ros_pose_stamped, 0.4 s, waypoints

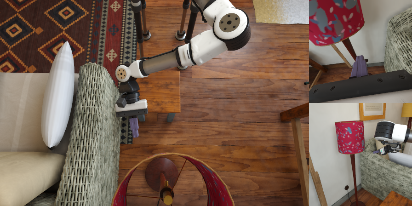R 816 -116 885, 91 13 -40, 12 -99 -5, 0. Camera 899 -34 1656, -25 -2 -97, -2 100 -1
pose: {position: {x: 0.8155, y: -0.1163, z: 0.8850}, orientation: {x: -0.836, y: -0.037, z: -0.544, w: 0.054}}
gripper: {position: 0.0000}

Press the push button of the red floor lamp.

pose: {position: {x: 0.8568, y: -0.0310, z: 0.8627}, orientation: {x: -0.686, y: -0.044, z: -0.722, w: 0.071}}
gripper: {position: 0.0004}
